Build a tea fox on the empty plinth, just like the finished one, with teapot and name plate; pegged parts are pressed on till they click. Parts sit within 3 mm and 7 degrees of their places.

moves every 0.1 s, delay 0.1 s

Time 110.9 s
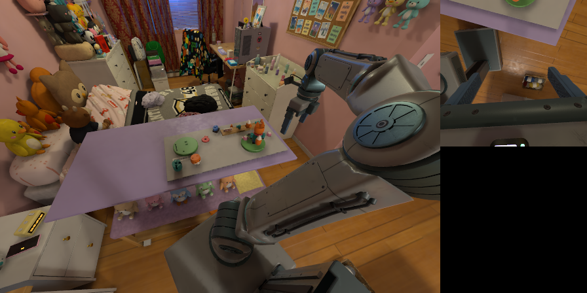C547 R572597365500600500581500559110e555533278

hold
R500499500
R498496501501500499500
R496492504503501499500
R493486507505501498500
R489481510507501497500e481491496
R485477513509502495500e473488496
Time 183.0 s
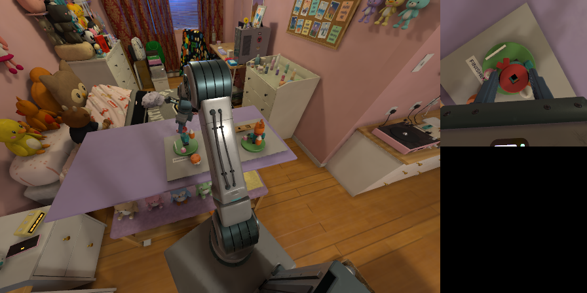C547 R445636407471596504515500599049e493540333

R500506500
R500506500
R500506499
R500506500
R500505500
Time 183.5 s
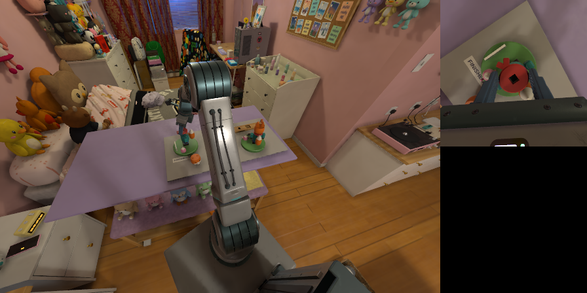C547 R445639407471596504515500599049e493541334

R500506500
R500506500
R500506500
R500505500
R500504500
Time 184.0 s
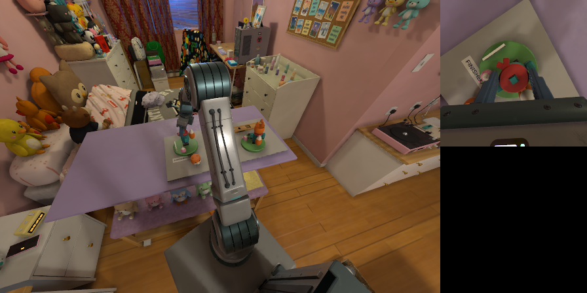C547 R445642407471596504515500599049e493542335

R500503500
hold
hold
R500501500500500500510
hold
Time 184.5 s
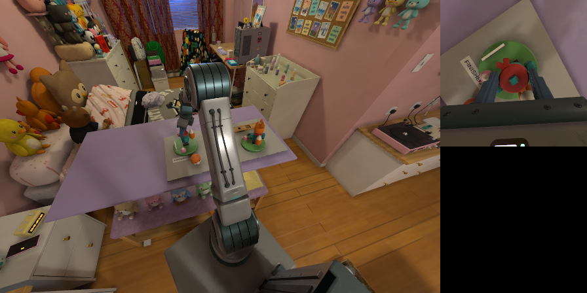C547 R445643407471596505515500599049e493542335

hold
hold
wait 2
R506490497501501500500
R512480492503503499503
R521477480507508498500
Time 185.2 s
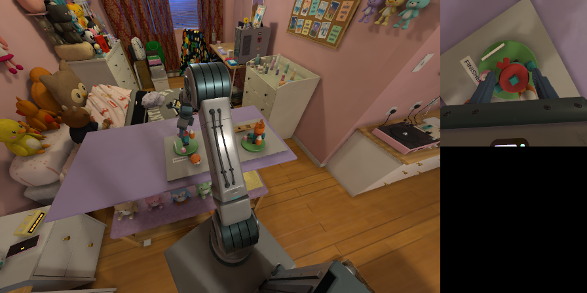C547 R445644407471596505515499599059e493541334

R527482469509512498512
R532492460507514499500
R532502456504515500503
R529513454499515502500
R526520454496514505500
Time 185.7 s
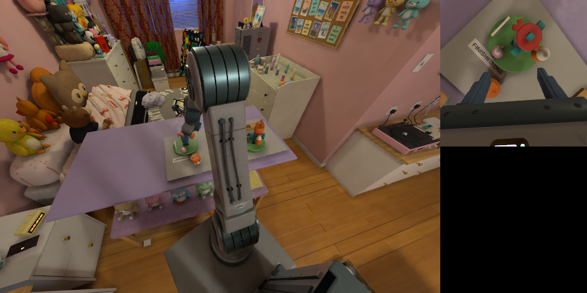C547 R458636393475595521533488594076e499528312

R520527461494512507500
R513531471494510507500
R504528484496506505500
R499521494
R498511499
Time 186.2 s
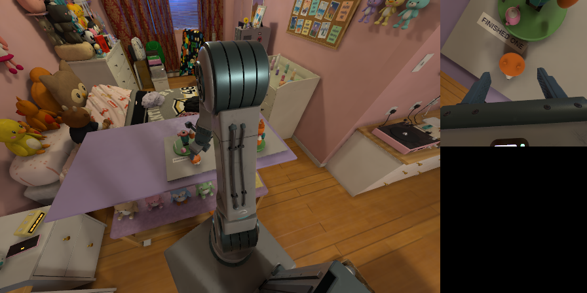C547 R469649373470593520554499584076e504526308

R499504500499500500500
hold
R500500500
R499502500
R497509502
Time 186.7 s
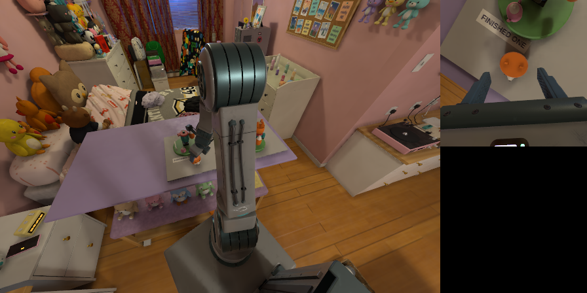C547 R468652373470593519554500584076e504527311

R495518504e496508519
R493523505e497511525
R492523505e500512526
R494517504e502510521
R496512503e502507515
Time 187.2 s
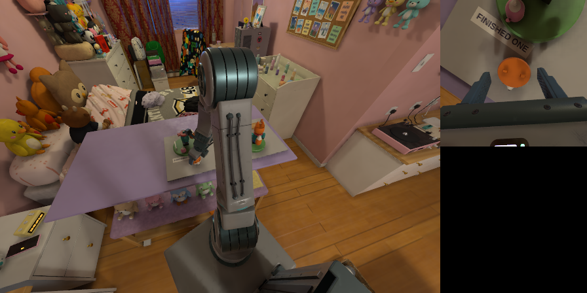C547 R465661374470593519554500584076e503532321

R498506502e501504507
Re501501502
hold
R500500499501500501466
hold
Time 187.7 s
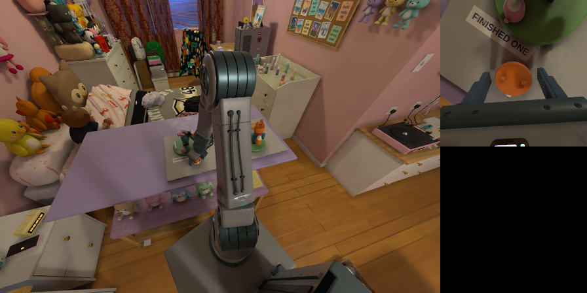C547 R464664375470593519554500584076e504533325

R501500500500500500500
hold
hold
hold
hold
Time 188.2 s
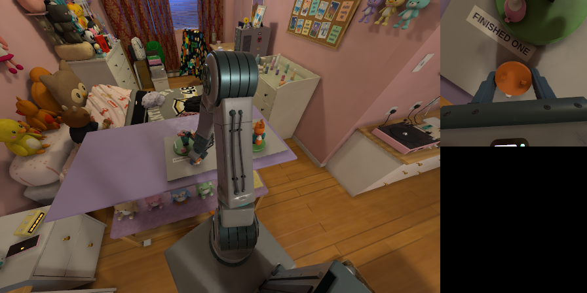C547 R464664375470593520554500584054e505534325

hold
R499489501500502500500
R499478503500504500500
R496468507500510500500
R493463512500518500500
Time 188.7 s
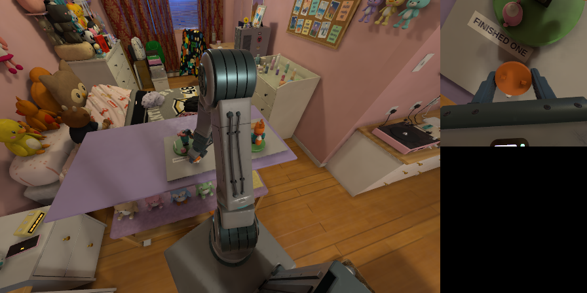C547 R464660376470593521557500582054e502531321

R491464517500526500500
R490468519500530500500
R489472522500533500500
R488475524500536500500
R488479524500538500500e460507488
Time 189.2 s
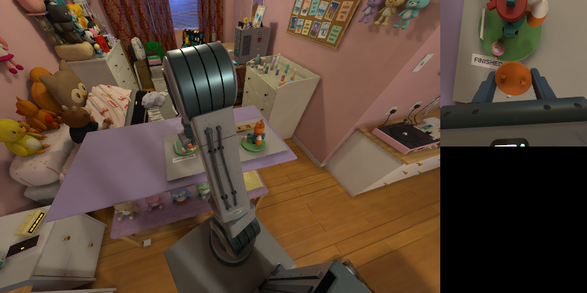C547 R460643384482593531587501549054e491527306

R488481523500539500500
R487483523501539500500
R488485524501540499500
R488489524500540500500
R487492523500539500500
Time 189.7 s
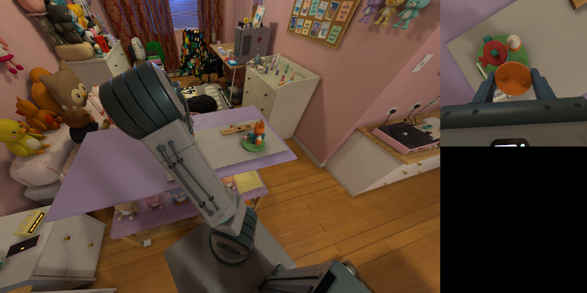C547 R453633397506593535598500481054e468534302

R489496520500536500500
R490500516501531500500
R493505512501523500500
R496509508500514500500
R498507504500507501500
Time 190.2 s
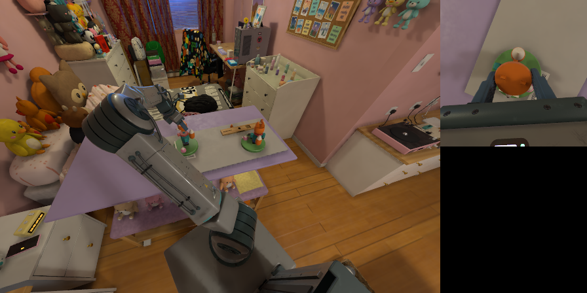C547 R447631406525593526571500429054e450550309

R499503501
hold
hold
hold
R500502500
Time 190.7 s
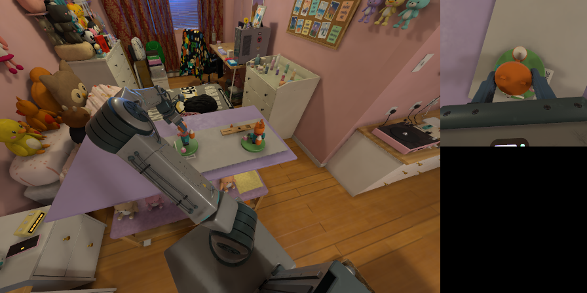C547 R447633407526593524566501425054e448552311

R501504500
R501505501
R500505501
R500506500
R500506499
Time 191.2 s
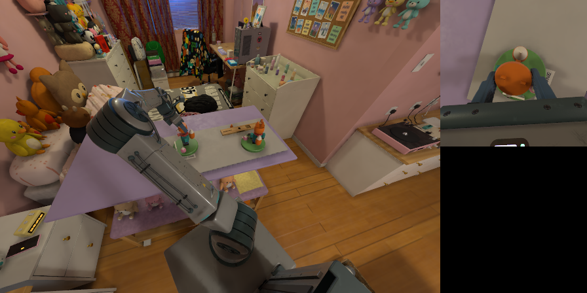C547 R447636407526593524566501425054e447553311

R500505500
R500505500
R500506500
R500506500
R500508501
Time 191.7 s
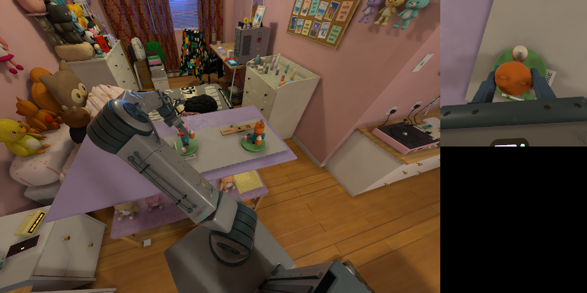C547 R447638407526593524566501425054e447554312

R499511501499500500500
R499512501
R499511501
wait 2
R499507501
R500504500500500500512
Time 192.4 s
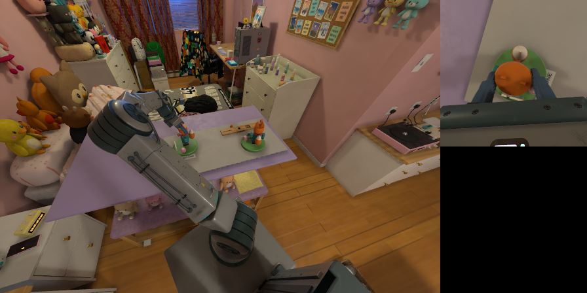C547 R447638408527593524566500425054e446555313

R500502500
R500500501500500501500
hold
hold
hold
